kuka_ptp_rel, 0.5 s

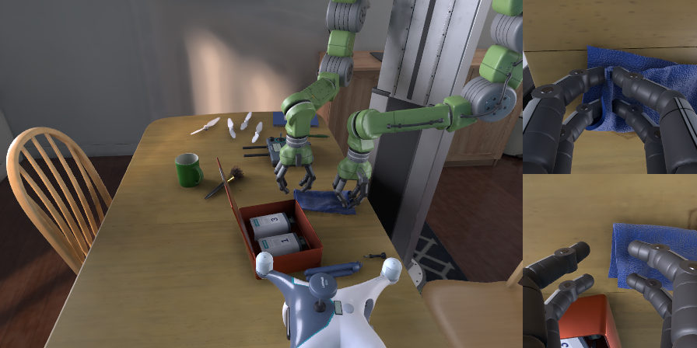R joints -19 -16 16 92 143 112 20, 362 -102 57, -1 0 -100, -79 62 1, 35, tips 18 -26 146, 18 25 146, -18 25 146, -18 -25 146. L joints -43 -32 29 87 151 94 -26, 266 29 27, 5 -4 -100, 76 -65 7, 1, tips 19 7 147, 18 -10 147, -18 -8 148, -18 8 147. Torso joints 822. Camera 1032 475 672, -57 -62 -54, -74 68 0

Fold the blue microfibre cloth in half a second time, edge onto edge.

R: PTP_REL {A1 -3.17, A2 2.09, A3 -2.90, A4 -3.51, A5 3.48, A6 -5.22, A7 5.69}
R: GRIP(36.8)
R: SET_thumb({thumb_x 0.0, thumb_y -0.8, thumb_z 0.1})
R: SET_index({index_x 0.0, index_y 2.2, index_z 1.2})
R: SET_middle({middle_x 0.0, middle_y 2.2, middle_z 1.2})
R: SET_ring({ring_x 0.0, ring_y -3.0, ring_z 1.2})
L: PTP_REL {A1 -1.46, A2 -7.68, A3 -5.80, A4 8.42, A5 7.61, A6 -25.46, A7 11.46}
L: GRIP(0.0)
